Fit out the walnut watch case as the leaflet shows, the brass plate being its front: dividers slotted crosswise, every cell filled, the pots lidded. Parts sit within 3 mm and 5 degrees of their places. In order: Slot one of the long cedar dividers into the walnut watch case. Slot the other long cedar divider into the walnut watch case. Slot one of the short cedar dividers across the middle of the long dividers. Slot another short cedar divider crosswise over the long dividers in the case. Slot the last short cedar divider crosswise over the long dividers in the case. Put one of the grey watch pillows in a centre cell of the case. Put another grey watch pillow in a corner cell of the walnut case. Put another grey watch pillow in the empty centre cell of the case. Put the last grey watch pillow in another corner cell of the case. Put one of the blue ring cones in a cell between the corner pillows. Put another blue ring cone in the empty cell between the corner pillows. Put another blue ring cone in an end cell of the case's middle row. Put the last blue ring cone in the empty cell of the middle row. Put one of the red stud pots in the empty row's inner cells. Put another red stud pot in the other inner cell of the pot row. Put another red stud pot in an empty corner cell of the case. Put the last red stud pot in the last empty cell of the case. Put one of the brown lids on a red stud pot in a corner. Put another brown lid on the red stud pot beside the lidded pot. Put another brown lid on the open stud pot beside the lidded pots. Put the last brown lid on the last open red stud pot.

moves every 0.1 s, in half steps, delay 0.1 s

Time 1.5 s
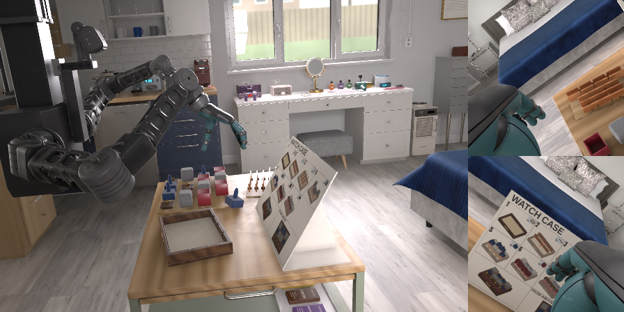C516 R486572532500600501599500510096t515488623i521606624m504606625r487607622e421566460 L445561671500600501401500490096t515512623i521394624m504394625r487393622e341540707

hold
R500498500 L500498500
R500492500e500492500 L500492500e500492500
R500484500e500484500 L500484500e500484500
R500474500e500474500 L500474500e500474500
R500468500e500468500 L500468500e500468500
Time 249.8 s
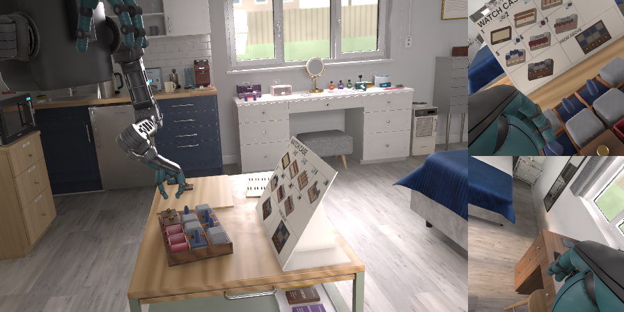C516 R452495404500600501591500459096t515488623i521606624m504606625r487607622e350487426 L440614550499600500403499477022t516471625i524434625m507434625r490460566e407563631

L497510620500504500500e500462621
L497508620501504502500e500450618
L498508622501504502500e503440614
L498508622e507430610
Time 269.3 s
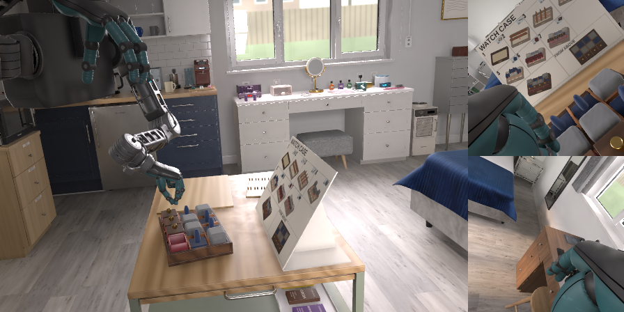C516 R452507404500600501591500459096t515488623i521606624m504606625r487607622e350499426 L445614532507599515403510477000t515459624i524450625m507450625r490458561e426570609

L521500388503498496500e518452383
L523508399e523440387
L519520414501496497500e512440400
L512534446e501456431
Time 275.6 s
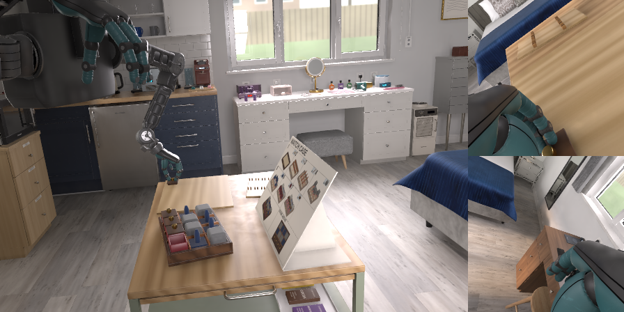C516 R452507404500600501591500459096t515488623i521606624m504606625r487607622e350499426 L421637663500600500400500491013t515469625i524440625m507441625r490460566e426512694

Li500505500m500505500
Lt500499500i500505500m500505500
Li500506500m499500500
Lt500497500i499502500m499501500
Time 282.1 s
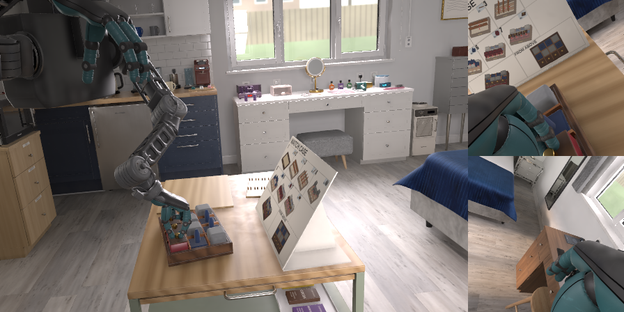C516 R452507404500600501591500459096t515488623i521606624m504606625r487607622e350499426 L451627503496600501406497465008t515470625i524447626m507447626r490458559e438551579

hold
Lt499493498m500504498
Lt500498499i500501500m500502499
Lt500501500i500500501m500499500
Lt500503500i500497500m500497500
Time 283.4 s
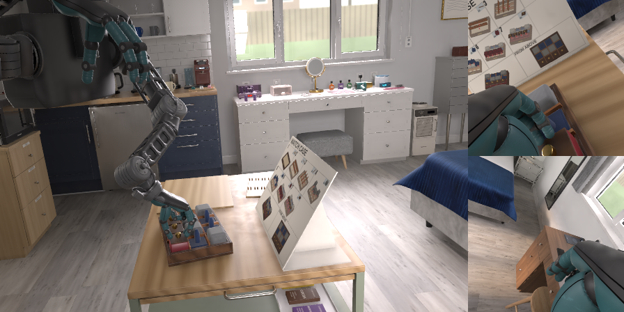C516 R452507404500600501591500459096t515488623i521606624m504606625r487607622e350499426 L451627503496600501406497465030t515475625i524430625m506430625r490459565e438551579

L500446504t504465485i498518495m499518493r500500497
L500422521t503472489i498513496m500512496r500500497
L490412540499500498500t498517506i501492503m501492504r500500503e545488541
L477432571
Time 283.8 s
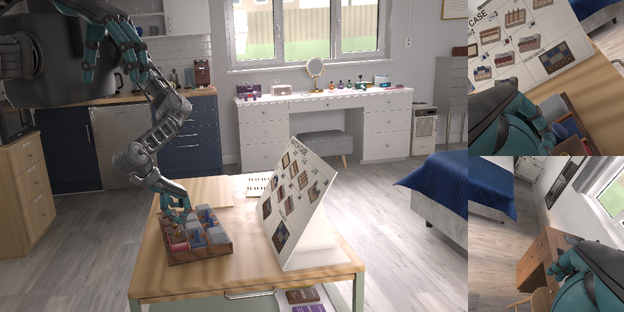C516 R452507404500600501591500459096t515488623i521606624m504606625r487607622e350499426 L450615505496600500406497465000t517450617i522443622m506446620r490459562e442550582

L469458599501500497500
L465478615e536506587
L463484616e555470572
L467484616502500499500e570442558
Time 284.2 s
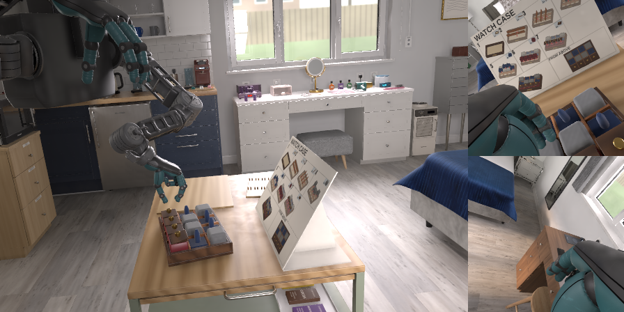C516 R452507404500600501591500459096t515488623i521606624m504606625r487607622e350499426 L444606524498600499406498465021t515471625i524435625m507435625r490459566e451551597

L470484616e565434549
L472488599e546446539
L478492573503498501500e530460527
L488496541e516478512
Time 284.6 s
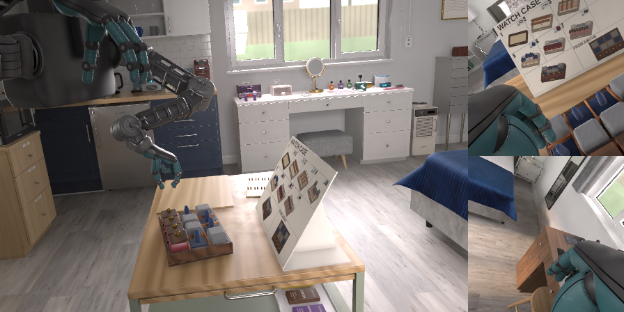C516 R452507404500600501591500459096t515488623i521606624m504606625r487607622e350499426 L438602544500600499406499465022t515472625i524435625m507435625r490459566e463539608

hold
hold
hold
hold
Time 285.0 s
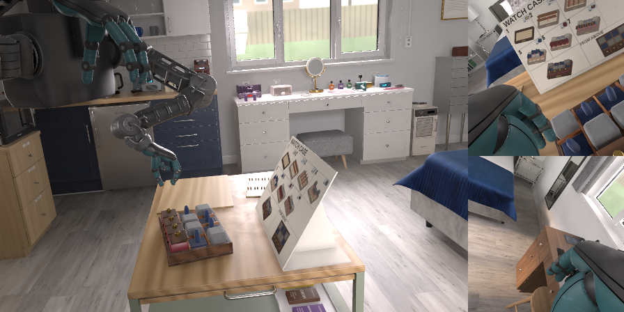C516 R452507404500600501591500459096t515488623i521606624m504606625r487607622e350499426 L437602548500600500406500465022t515472625i524435625m507435625r490459566e465537610

L501490497500510500500
L502482495500520500500
L505478488502530499500
L507486480502536499500
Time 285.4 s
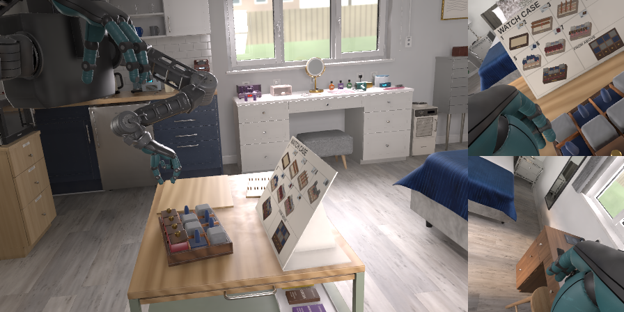C516 R452507404500600501591500459096t515488623i521606624m504606625r487607622e350499426 L438600547500600500404500473022t515472625i524435625m507435625r490459566e466535610

L512496468500540500500
L516506462500540500500
L518510458500538500500e512468489
L517512456500538500500e511468487
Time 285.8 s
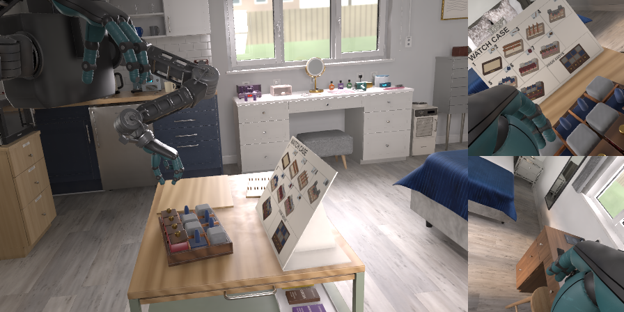C516 R452507404500600501591500459096t515488623i521606624m504606625r487607622e350499426 L440599540500600500400500500022t515472625i524435625m507435625r490459566e469529609

L517512456500538500500e510472490
L517514456500540500500e508478493
L517514456500540500500e508476493
L519514456500540500500
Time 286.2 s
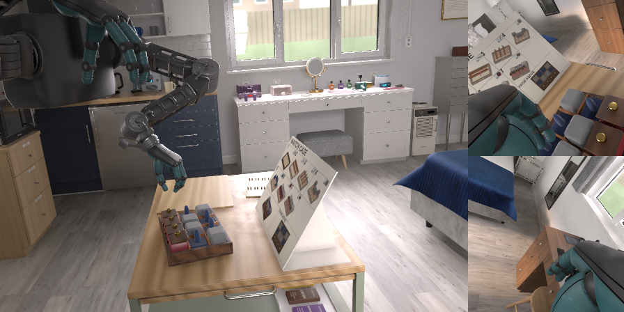C516 R452507404500600501591500459096t515488623i521606624m504606625r487607622e350499426 L444602531500600501404500527022t515472625i524435625m507435625r490459566e471523606

L516514455498538501500
L517514456498538501500
L517512456501538502500
L519512456500540500500e504480491
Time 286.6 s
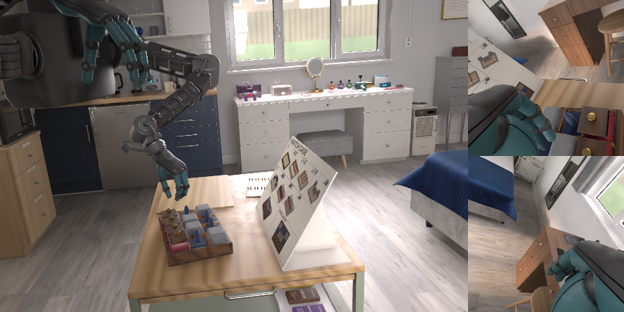C516 R452507404500600501591500459096t515488623i521606624m504606625r487607622e350499426 L447605522500600500415500552022t515472625i524435625m507435625r490459566e472520605

L518512454500540500500e504478486
L517514456500538500500e501482486
L517512456498538501500e501482486
L517514456498538501500e500482484
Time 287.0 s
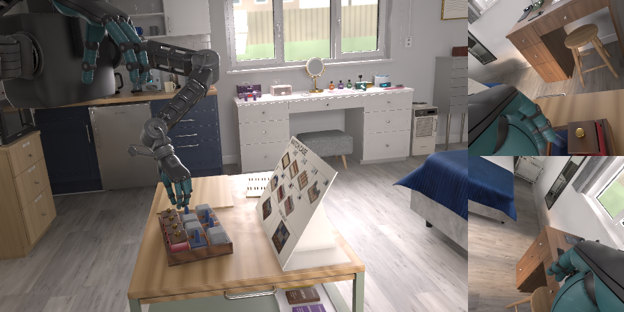C516 R452507404500600501591500459096t515488623i521606624m504606625r487607622e350499426 L451607513501600501432500573022t515472625i524435625m507435625r490459566e472516602

L517514456500540500500e498488480
L517514459500538500500e496498484
L511516467501534502500e495514496
L508518477498528501500e495524503
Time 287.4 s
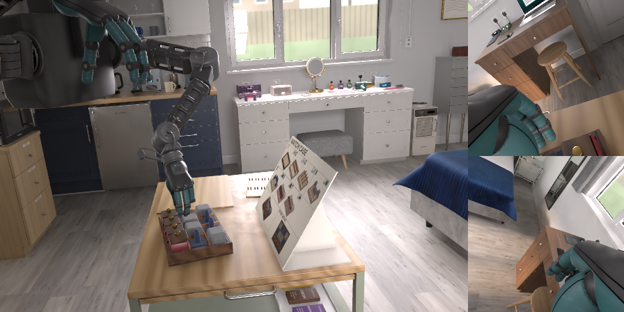C516 R452507404500600501591500459096t515488623i521606624m504606625r487607622e350499426 L454610504500600500455500589022t515472625i524435625m507435625r490459566e472513598

L505520488498524501500e496526509
L503518496500518500500e497518506
L502512499500510500500
hold
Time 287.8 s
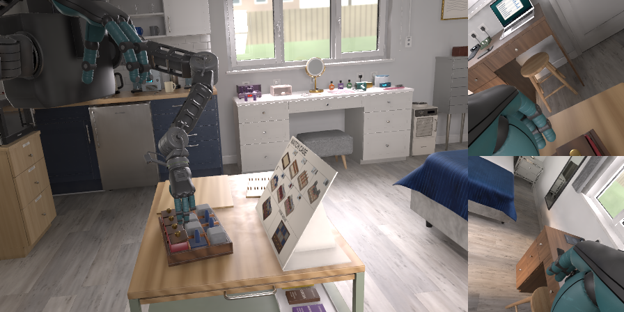C516 R452507404500600501591500459096t515488623i521606624m504606625r487607622e350499426 L455614502500600500469500595022t515472625i524435625m507435625r490459566e471518599

hold
hold
L489506497503500494500
L478512494508500489500e488522482
L469514489509500484500e480536476
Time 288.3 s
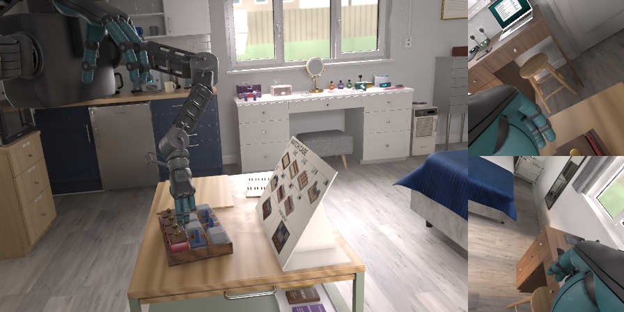C516 R452507404500600501591500459096t515488623i521606624m504606625r487607622e350499426 L455614502502600501469500595022t515472625i524435625m507435625r490459566e470518598

L471516488511500483500e477542478
L479520491508500486500e479538482
L488526495506500490500e481536490
L498530501
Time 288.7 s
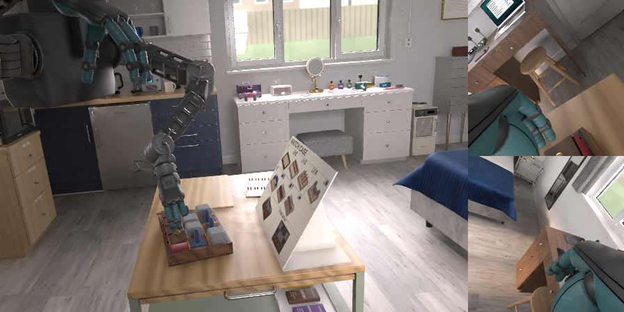C516 R452507404500600501591500459096t515488623i521606624m504606625r487607622e350499426 L449618500512599508469496595022t515472625i524435625m507435625r490459566e466526594

L501532502
L504522503
hold
hold
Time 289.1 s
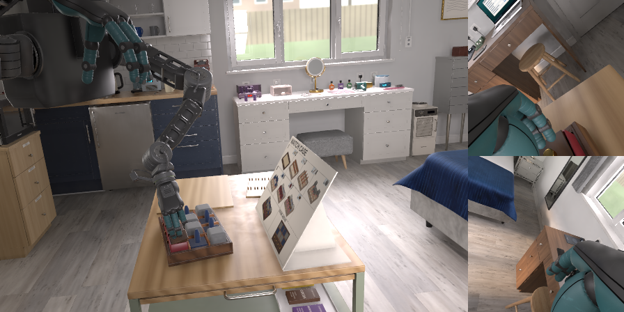C516 R452507404500600501591500459096t515488623i521606624m504606625r487607622e350499426 L450624500514599509469496595022t515472625i524435625m507435625r490459566e464530594

hold
L500502500497500499500
L501504502496500497500
L502504504495500498500
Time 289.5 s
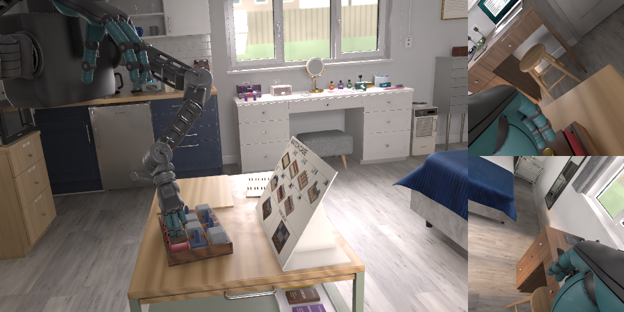C516 R452507404500600501591500459096t515488623i521606624m504606625r487607622e350499426 L450624501515599508469497595022t515472625i524435625m507435625r490459566e464531594

L502504504495500498500
hold
hold
L500500500499500498500
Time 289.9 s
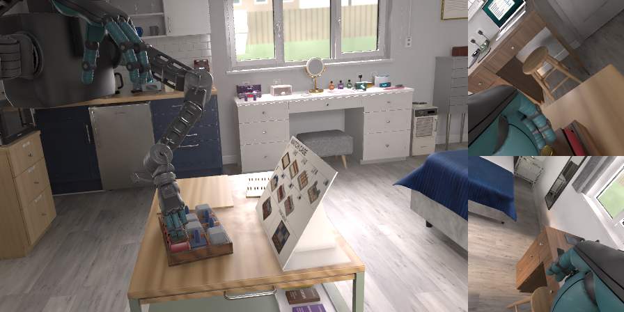C516 R452507404500600501591500459096t515488623i521606624m504606625r487607622e350499426 L450625501516599505469500595022t515472625i524435625m507435625r490459566e464532596

hold
hold
hold
Lt500494500i500505500m500505500
hold
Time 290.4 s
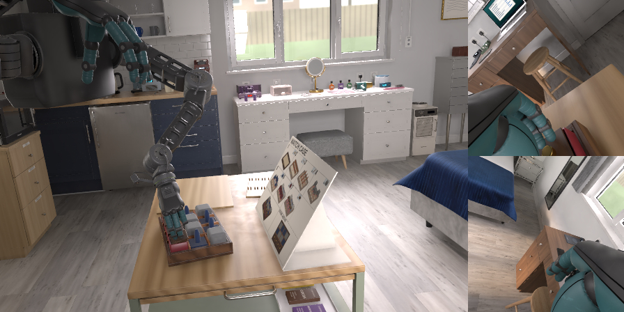C516 R452507404500600501591500459096t515488623i521606624m504606625r487607622e350499426 L450625501516599505469500595022t515472625i524435625m507435625r490459566e464532596

Lt500494500i500505500m500505500
Lt500494500i500505500m500505500
Lt500499500i500505500m500505500
Li500505500m499500500
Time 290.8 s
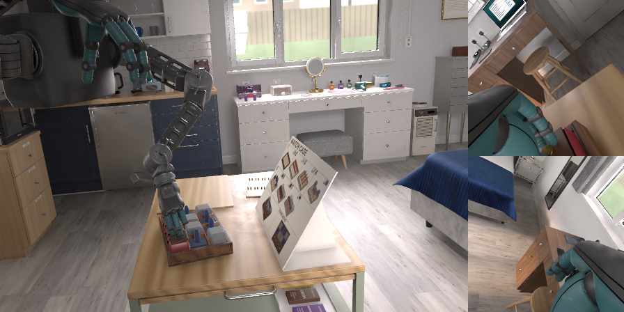C516 R452507404500600501591500459096t515488623i521606624m504606625r487607622e350499426 L450624501516599505469500595010t515466625i524441626m507440626r490459566e464532596

Li500506500
Lt500496499i500503500m500502499
Lt501492498i499502499m500505499r500500499
Lr500500497
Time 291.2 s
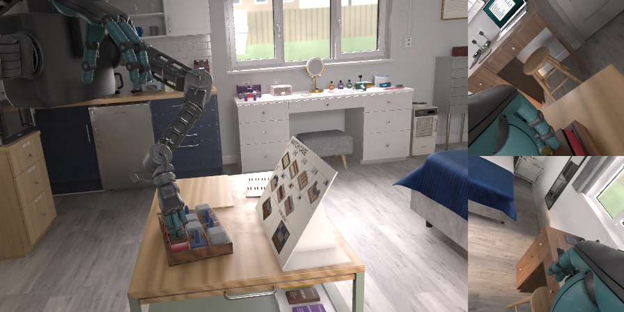C516 R452507404500600501591500459096t515488623i521606624m504606625r487607622e350499426 L450625501516599505469500595009t515467625i524445626m506440626r490459566e464532596

L500498500497502499500
L500492500493502499500r500500497
L498486501488502499500r500499498
L497482499487502498500t500494498r500499498
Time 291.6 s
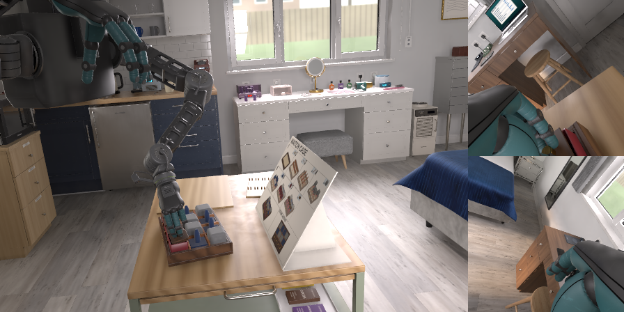C516 R452507404500600501591500459096t515488623i521606624m504606625r487607622e350499426 L450624501517599502470503595008t515466625i523444626m506441626r490459562e464533597

L497484499487504498500
L495484496487504498500
L496490497490502499500e501502511
L497494499495500498500e502500504
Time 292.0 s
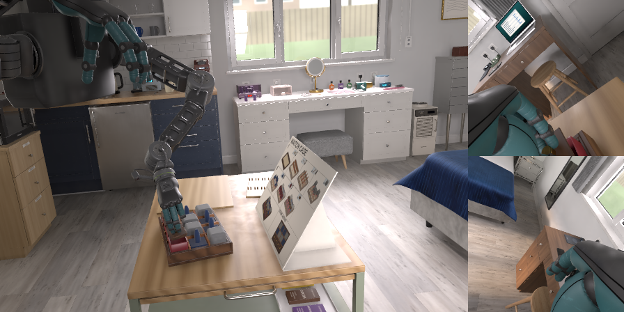C516 R452507404500600501591500459096t515488623i521606624m504606625r487607622e350499426 L450620500519598493472512595008t516466625i523444626m506441626r490458561e465534601

hold
Lm500504498r500500499
hold
Lt499493499
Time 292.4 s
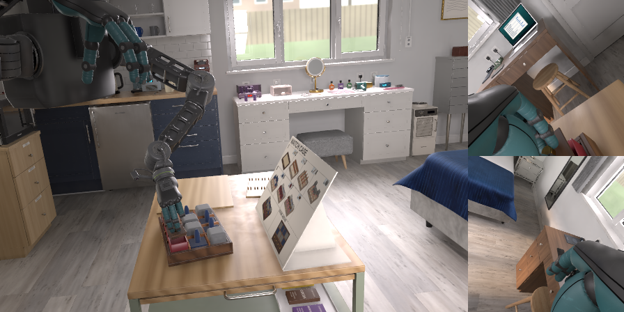C516 R452507404500600501591500459096t515488623i521606624m504606625r487607622e350499426 L450620500519598492472514595008t516466625i523444626m506441626r490458560e465534602

L502506504498506501500
L503512505497512504500
L504516507t500493498m500505498r500500499
L502516504i500503499
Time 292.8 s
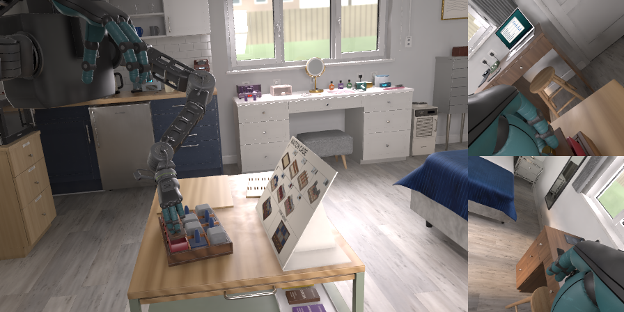C516 R452507404500600501591500459096t515488623i521606624m504606625r487607622e350499426 L450621501517598490476514596008t515465625i523444626m506441626r490458560e465534603

L493512504
L487506505501502502500
L493506504506500511500
L504508500510500519500
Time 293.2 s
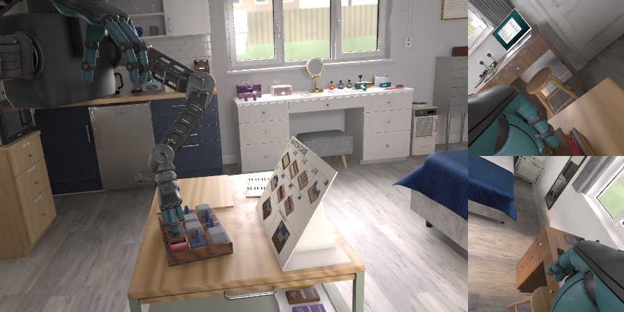C516 R452507404500600501591500459096t515488623i521606624m504606625r487607622e350499426 L448623502516598490477514596007t515465625i524445625m507441626r490458559e465535604

L514512497512500526500
L516512496512500526500
L511506496507500517500
L506504499504500507500
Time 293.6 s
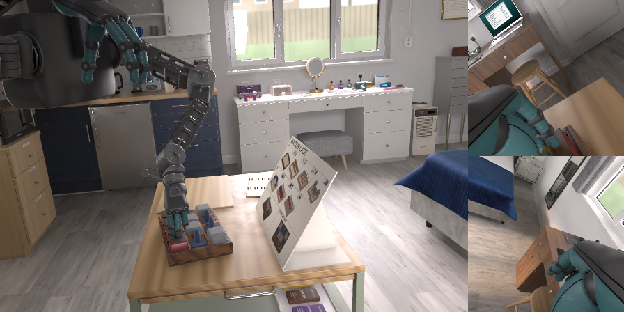C516 R452507404500600501591500459096t515488623i521606624m504606625r487607622e350499426 L450625501499600497476503597007t515465625i524445625m507441626r490458559e466530600

hold
hold
L501502502
Lt500497499i500501500m500503499
Lt499500500i500501500m500501500
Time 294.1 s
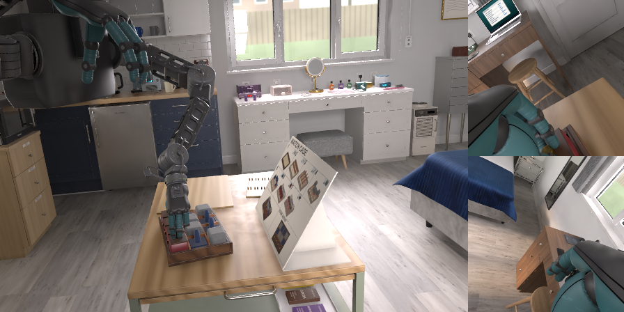C516 R452507404500600501591500459096t515488623i521606624m504606625r487607622e350499426 L450625501498600498476501597007t516465625i524445625m507441626r490458559e467528599

Lt500502500i500498500m500498500
Lt500504500i500495500m500495500
Lt500508500i501489500m500492500r500500502
Lt499508499i499490499m500492499r500501504
Li499494500m500495500r500501505
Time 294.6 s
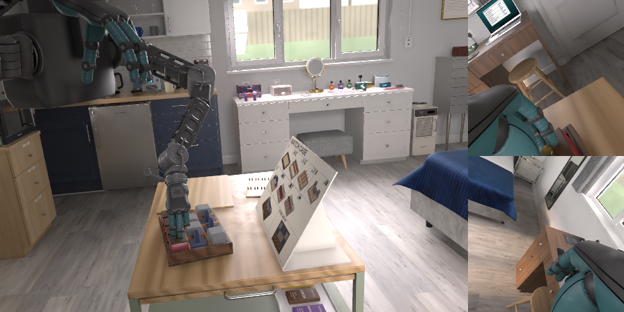C516 R452507404500600501591500459096t515488623i521606624m504606625r487607622e350499426 L450625501498600498476501597015t516468625i524440626m507437626r490458559e467528599

Lt499505499i499499500m500499499r500501504
Lt499503500m500502500r500500503
L500496500t500497500r500500502
L500484500t501489499i500503499m499504499r500500499
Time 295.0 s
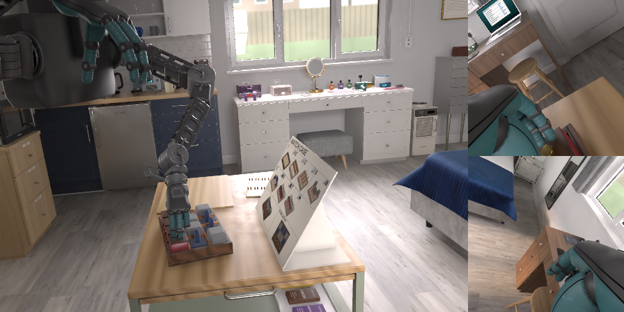C516 R452507404500600501591500459096t515488623i521606624m504606625r487607622e350499426 L450626501498600498475501597026t515475624i524434625m507433625r490460565e467528599

L500468500t502481496i499507498m499507497r500500497
L501454502t502481495i499508498m499508497
L504444503t499506502i500497501m500498501r500500502
L511438517
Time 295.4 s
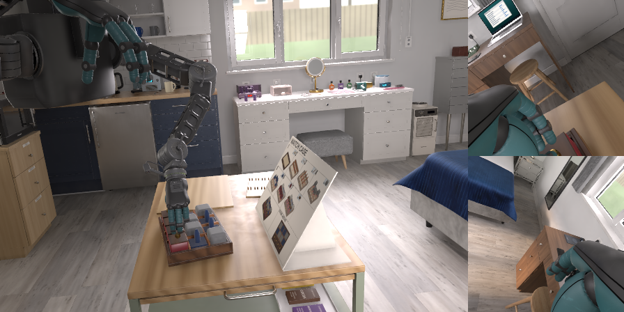C516 R452507404500600501591500459096t515488623i521606624m504606625r487607622e350499426 L450620501498600498476502597004t516459621i523440624m506440623r490460563e469525600

L529434537502500499500
L547444561
L560460577504500498500t500502500
L564476584e517450573
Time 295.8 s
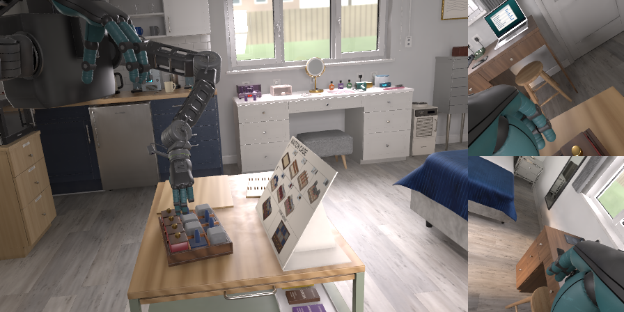C516 R452507404500600501591500459096t515488623i521606624m504606625r487607622e350499426 L456607508499600498476502597021t515471625i523434625m506435625r490460566e473516608

L566480585e512446573
L559482575e507454567
L546486559503498501500
L529490537
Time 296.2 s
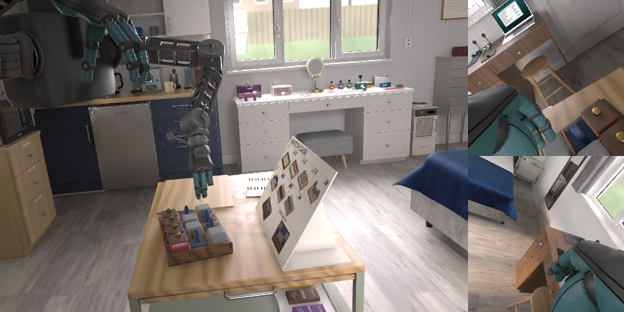C516 R452507404500600501591500459096t515488623i521606624m504606625r487607622e350499426 L469603524500600499476501597022t515472625i523434625m506435625r490460566e476506624

hold
hold
hold
hold
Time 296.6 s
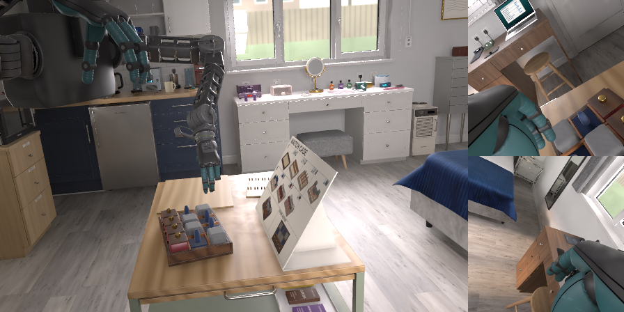C516 R452507404500600501591500459096t515488623i521606624m504606625r487607622e350499426 L472601529499600500475500597022t515472625i523434625m506435625r490460566e476503627

hold
hold
hold
hold
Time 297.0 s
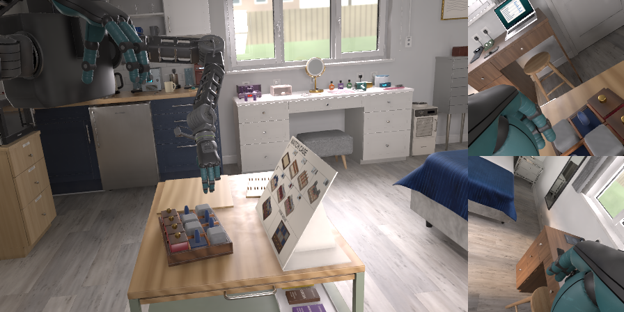C516 R452507404500600501591500459096t515488623i521606624m504606625r487607622e350499426 L472601529500600500475500597022t515472625i523434625m506435625r490460566e476503627

hold
hold
hold
hold
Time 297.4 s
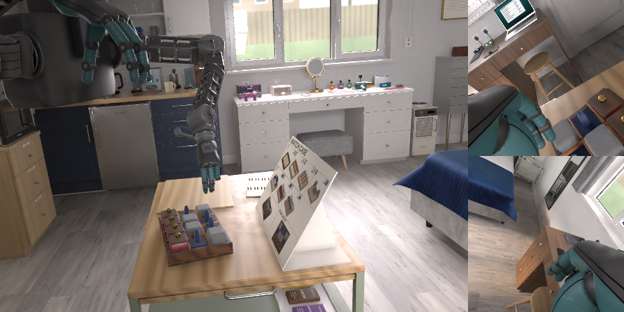C516 R452507404500600501591500459096t515488623i521606624m504606625r487607622e350499426 L472601529500600500475500597022t515472625i523434625m506435625r490460566e476503627

done
